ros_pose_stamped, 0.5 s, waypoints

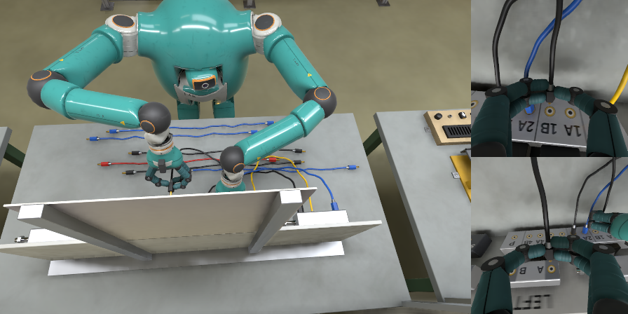R 553 -81 200, 34 1 -94, 2 100 1, 8, tips 0 -14 129, 12 9 130, -12 14 131. L 594 80 60, 32 -6 -95, 2 100 -6, 8, tips 0 15 131, 12 -9 131, -12 -12 133. Base. Camera 825 58 931, -43 6 -90, 7 100 3
right_pose: {position: {x: 0.5527, y: -0.0811, z: 0.1996}, orientation: {x: 0.009, y: 0.985, z: 0.005, w: 0.174}}
right_gripper: {position: 0.0085}
right_thumb: {thumb_x: 0.0000, thumb_y: -0.0142, thumb_z: 0.1295}
right_index: {index_x: 0.0115, index_y: 0.0092, index_z: 0.1301}
right_middle: {middle_x: -0.0115, middle_y: 0.0137, middle_z: 0.1312}
left_pose: {position: {x: 0.5940, y: 0.0797, z: 0.0596}, orientation: {x: 0.007, y: 0.986, z: -0.030, w: 0.163}}
left_gripper: {position: 0.0082}
left_thumb: {thumb_x: 0.0000, thumb_y: 0.0146, thumb_z: 0.1308}
left_index: {index_x: 0.0115, index_y: -0.0089, index_z: 0.1310}
left_middle: {middle_x: -0.0115, middle_y: -0.0125, middle_z: 0.1326}
base: {forward: 0.0000, left: 0.0000, turn_left: 0.000}

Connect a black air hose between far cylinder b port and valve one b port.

right_pose: {position: {x: 0.5527, y: -0.0812, z: 0.1996}, orientation: {x: 0.010, y: 0.985, z: 0.005, w: 0.173}}
right_gripper: {position: 0.0000}
right_thumb: {thumb_x: 0.0000, thumb_y: -0.0001, thumb_z: 0.1202}
right_index: {index_x: 0.0115, index_y: -0.0010, index_z: 0.1238}
right_middle: {middle_x: -0.0115, middle_y: -0.0002, middle_z: 0.1236}
left_pose: {position: {x: 0.6123, y: 0.0816, z: 0.0663}, orientation: {x: 0.006, y: 0.988, z: -0.032, w: 0.154}}
left_gripper: {position: 0.0000}
left_thumb: {thumb_x: 0.0000, thumb_y: -0.0015, thumb_z: 0.1206}
left_index: {index_x: 0.0115, index_y: 0.0023, index_z: 0.1245}
left_middle: {middle_x: -0.0115, middle_y: 0.0034, middle_z: 0.1235}
base: {forward: -0.0001, left: 0.0000, turn_left: 0.000}
